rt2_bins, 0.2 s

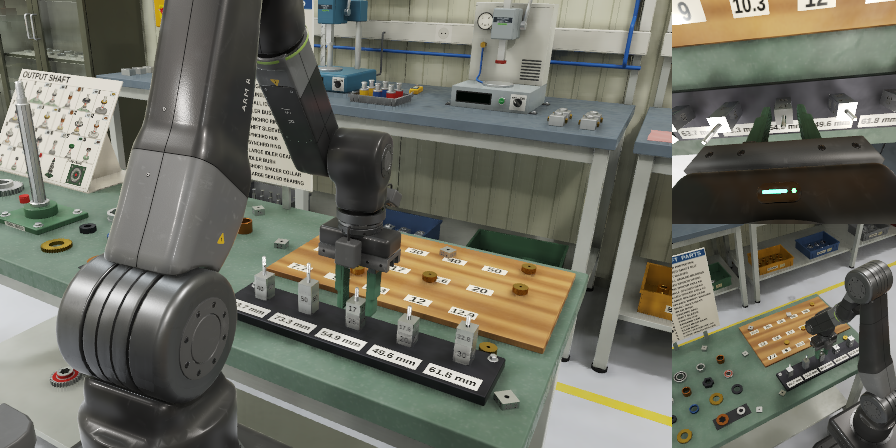R 428 -23 42, 0 0 -100, 0 -100 0, 36. Base. Camera -254 -365 468, 81 45 -37, 50 -87 2

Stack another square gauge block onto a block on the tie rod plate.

0 129 128 145 128 128 127 171 128 128 128
